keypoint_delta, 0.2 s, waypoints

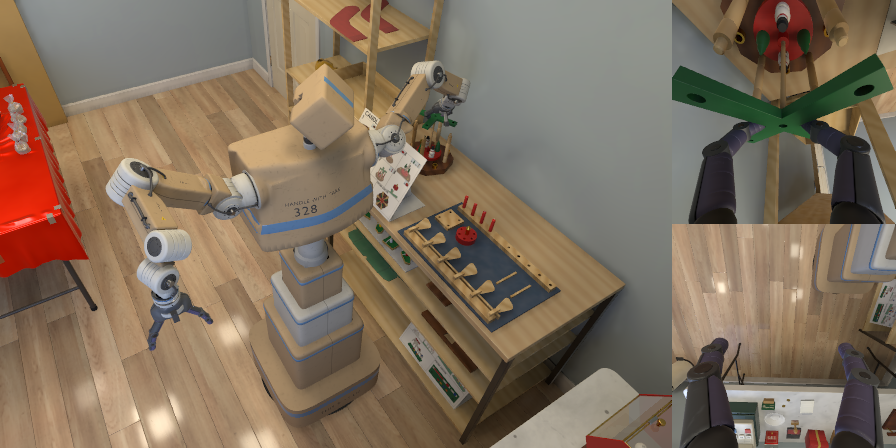R -371 1070 649, 0 100 0, 86 0 51, 126, tips 0 -74 146, 0 74 147. L 453 1172 1792, -7 79 60, -99 2 -15, 40, tips 0 27 146, 0 -29 147. Base. Camera 1417, 1 72 70, 100 -2 0

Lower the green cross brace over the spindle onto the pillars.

R500500500i500500500 L500503499515499503486499499t500485496i500526492 B500500500
